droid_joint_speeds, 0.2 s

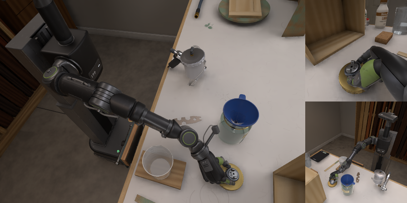R joints 103 13 11 38 105 23 -49, 768 -287 935, 67 23 -71, 33 -94 0, 26, tips 16 24 113, 17 81 113, 6 51 62, -12 46 56, -25 44 52. Torso joints 761. Camera 635 -498 1678, -25 50 -83, 95 29 -12

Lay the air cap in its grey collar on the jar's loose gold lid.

[0.08, -0.01, -0.14, 0.20, -0.11, -0.08, 0.25, 0.88, 0.000, 0.000, 0.000, 0.000, 0.000, 0.000, 0.000, 0.000, 0.000, 0.000, 0.000, 0.000, 0.000, 0.000, 0.000, 0.000]
